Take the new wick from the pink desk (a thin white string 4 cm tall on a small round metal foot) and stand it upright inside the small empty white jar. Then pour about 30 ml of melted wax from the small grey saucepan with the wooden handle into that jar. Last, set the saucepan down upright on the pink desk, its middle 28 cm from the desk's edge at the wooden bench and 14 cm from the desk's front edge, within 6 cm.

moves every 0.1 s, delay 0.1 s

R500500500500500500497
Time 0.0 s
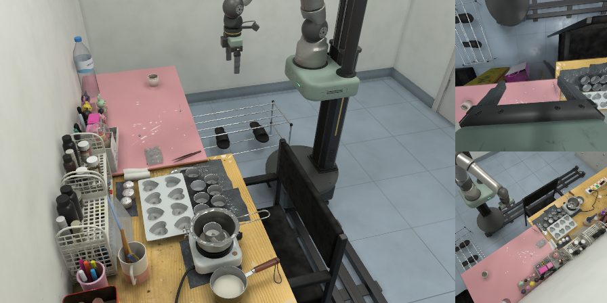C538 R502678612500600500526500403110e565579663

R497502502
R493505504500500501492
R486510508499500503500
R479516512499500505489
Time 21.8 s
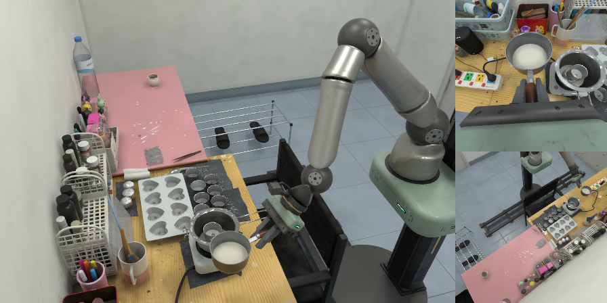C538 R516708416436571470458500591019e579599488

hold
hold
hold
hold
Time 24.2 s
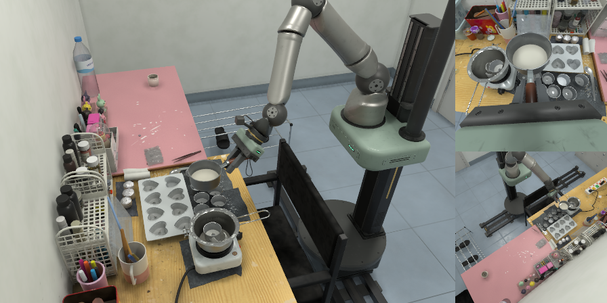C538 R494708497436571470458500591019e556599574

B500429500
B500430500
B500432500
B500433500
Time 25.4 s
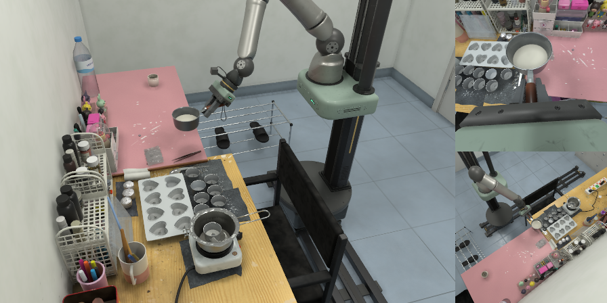C538 R474708572436571470458501591019e537599644

B501475501
B500481500
R501499500 B499488500
hold
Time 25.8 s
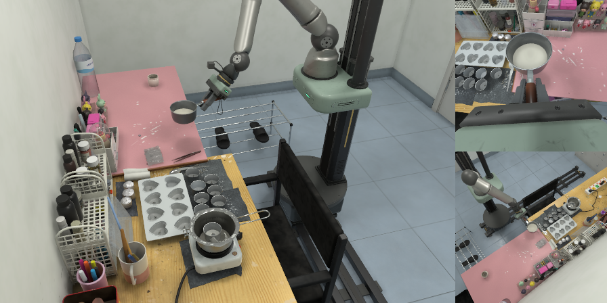C538 R471708583436571470458500591019e534599655

hold
hold
hold
hold
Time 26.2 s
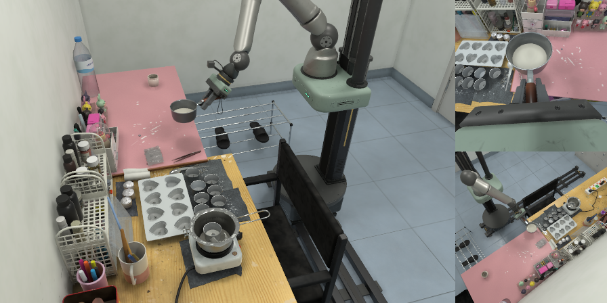C538 R471708584436571470458500591019e534599656

hold
hold
hold
R498499506500501500500
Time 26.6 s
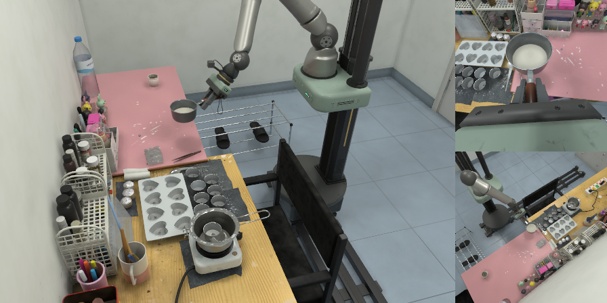C538 R471708584436571470458500591019e534599656

R494499513500502500500
R488499524500504500500
R483499535500506500500
R480499544499507500500
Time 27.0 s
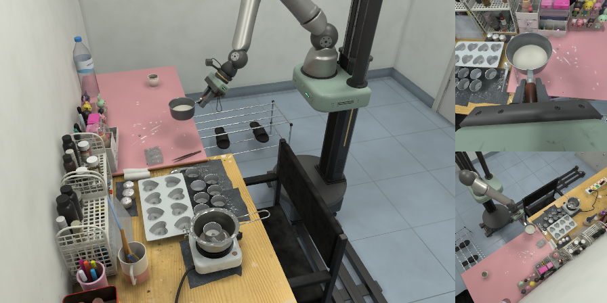C538 R469708590435571472461500592019e535598659

R477499549500508500500
R476499551500509500500
R476500551500509500500
R475502552500509500500
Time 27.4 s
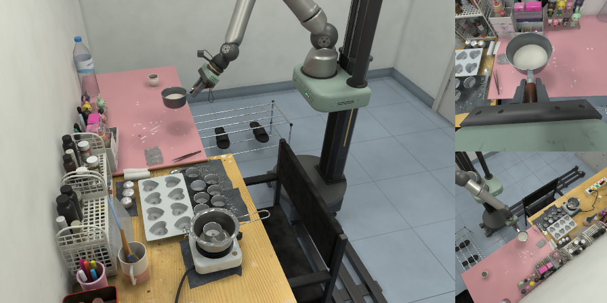C538 R458708613433572481474501596019e536597670

R476504551500508500500
R476505551499508501500
R476507551499508501500
R475509550499508500500
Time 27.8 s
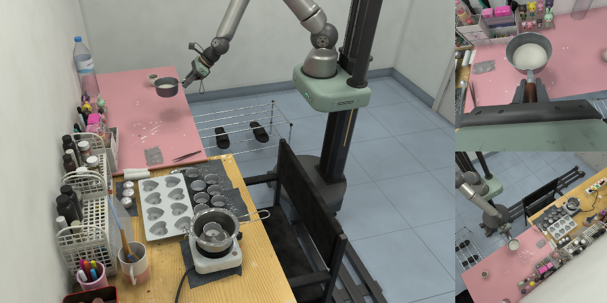C538 R447710636431572489486502599019e535601679

R476511548499508500500
R476513549499508501500
R476515548499507501500
R476516548498507501500
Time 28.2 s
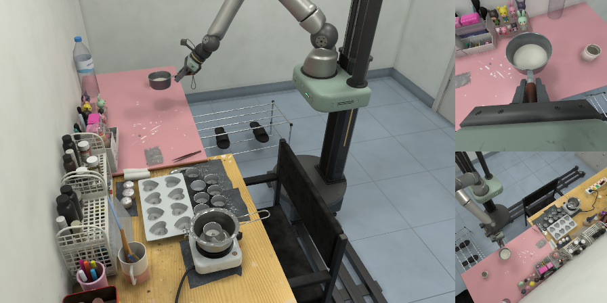C538 R437715655431572495497503600019e532606686

R477515547498507501500
R479514544496506501500
R481512538493504501500
R484509533490503501500
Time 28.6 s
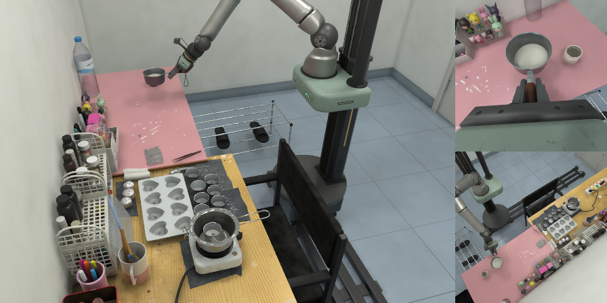C538 R426723677430572498507509599019e528618698

R486507526488502501500
R488506521487500502500
R490505520487500502500
R491503519488500502500
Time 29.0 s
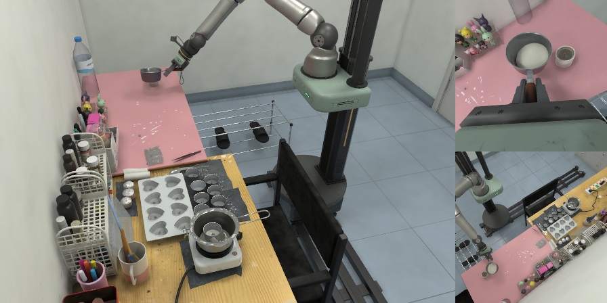C538 R420727689430570486509527596019e530628711

R491503517489500502500
R493503514491500502500
R496502509494500501500
R498499504497500501500
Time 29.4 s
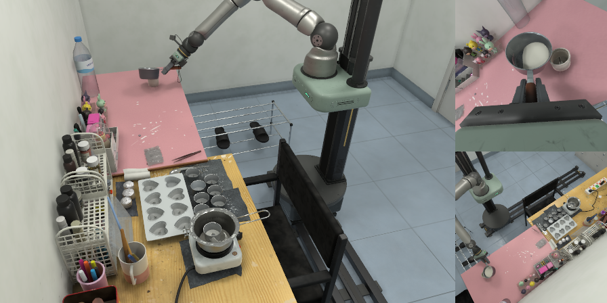C538 R417728695429566477508541591019e531635717

R499499500
hold
hold
hold
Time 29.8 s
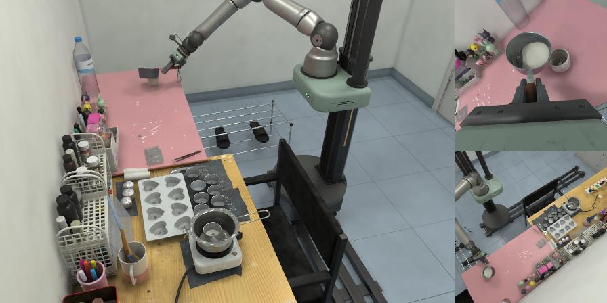C538 R417728696428565475508543590019e531636718

hold
hold
hold
hold
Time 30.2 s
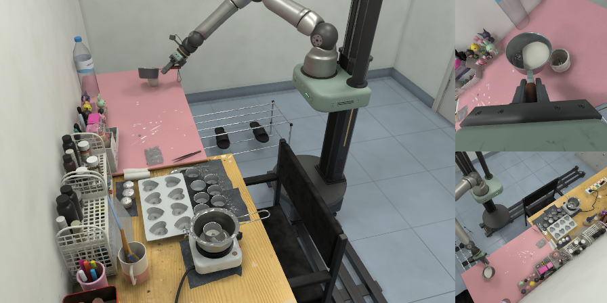C538 R417728696428565475508543590019e531636718

hold
hold
hold
hold
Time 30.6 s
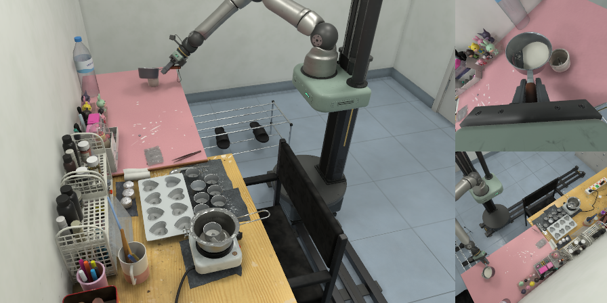C538 R417728696428565475508543590019e531636718

hold
hold
hold
hold
